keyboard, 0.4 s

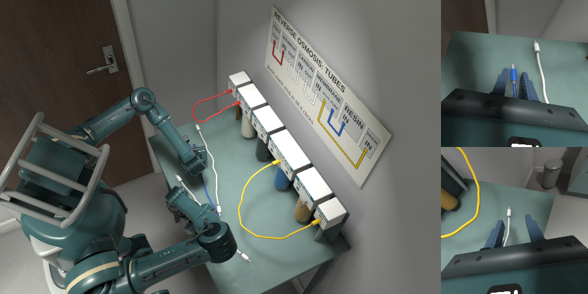R 5 1237 496, 67 60 -43, -54 0 -84, 44. L -121 1321 931, -16 58 80, 98 0 20, 27. Base. Camera 1339, 0 82 58, 100 0 0

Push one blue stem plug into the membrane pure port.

L> a1 f1 w1 x27
